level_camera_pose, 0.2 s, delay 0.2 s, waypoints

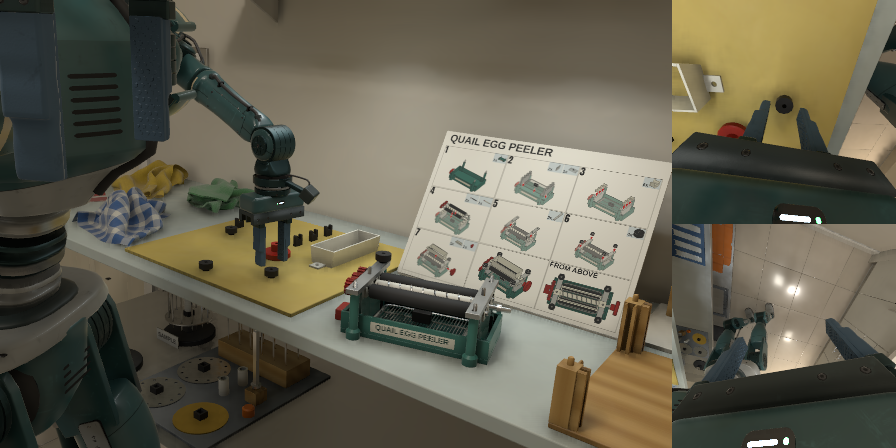R -123 61 358, 0 100 0, -16 0 -99, 110. L -101 405 1140, 0 100 0, -76 0 -65, 39. Base. Camera 1304, 1 28 96, 100 -4 0
R469515339500600500484500401110 L475601535500600500424500435039 B500500500

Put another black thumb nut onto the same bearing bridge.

R469515340 L475606535500600500424500435039
